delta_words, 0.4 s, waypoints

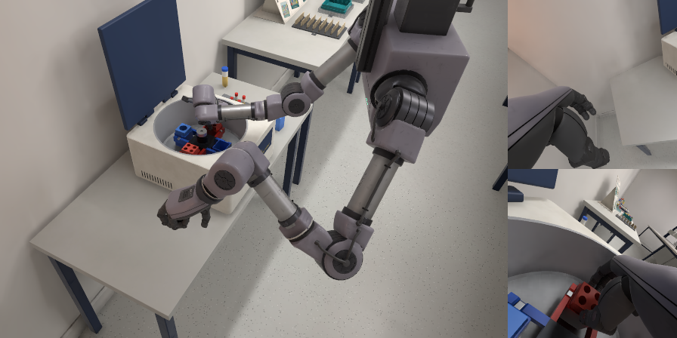R -118 1035 1271, -4 100 0, 43 2 90, 36, tips 15 20 124, 23 71 125, 5 71 124, -12 43 56, -28 40 50. L -126 782 594, 0 100 -1, 100 0 -9, 62, tips 15 -8 125, 24 -85 125, 5 -85 126, -11 -40 66, -27 -38 59. Base. Camera 1183, 3 71 70, 100 -4 0

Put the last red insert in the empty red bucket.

R near 1 tipright 1 close 15t506547479i498476492m500477491r500500500l500499500 L right 1 near 1 tipaway 0t500500500i500500500m500500500r500500499l500500500 B500500500
